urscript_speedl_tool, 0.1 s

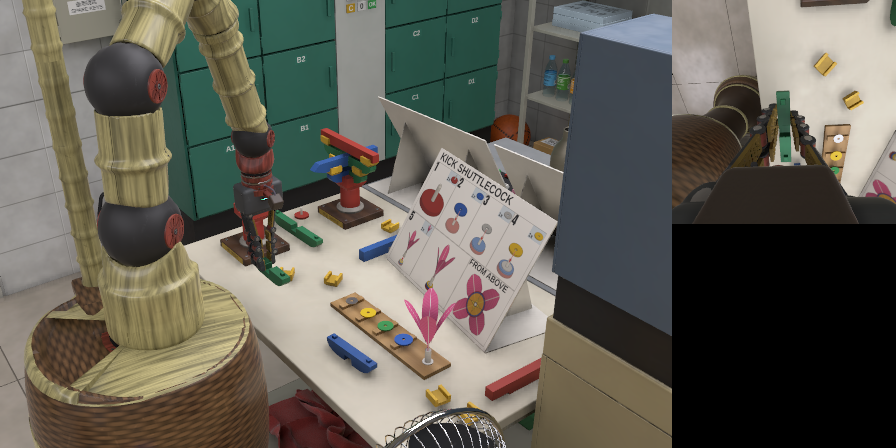R -182 853 1443, 1 100 -1, 82 0 57, 19. Base. Camera 983, -1 47 88, 100 3 0

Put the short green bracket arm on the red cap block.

speedl(in_tool([0.207, 0.082, -0.066, 0.00, 0.00, 0.00]), a=5)
rq_move(234)
set_base([0.000, 0.000, 0.00])
